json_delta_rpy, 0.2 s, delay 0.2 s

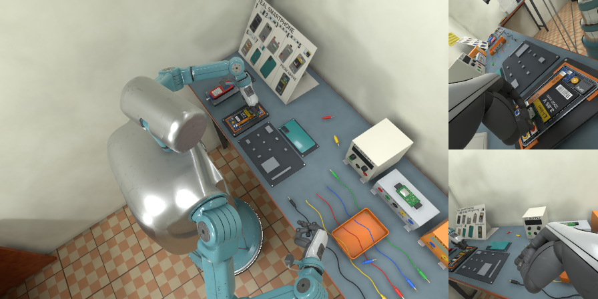R 268 -325 226, 0 82 -57, 100 0 0, 0, tips 21 45 81, 17 47 124, 6 43 74. L 443 239 30, 0 -1 -100, 1 100 -1, 0, tips 18 -38 105, 19 -54 107, 7 -44 71. Base. Camera 98 -472 1224, 10 46 -88, 84 -52 -17

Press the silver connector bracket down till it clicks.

{"left": {"position": {"x": 0.6, "y": -0.2, "z": -5.9}, "rotation": {"roll": -0.2, "pitch": -0.1, "yaw": -0.3}, "middle": {"middle_x": 0.0, "middle_y": -0.6, "middle_z": 1.0}}}
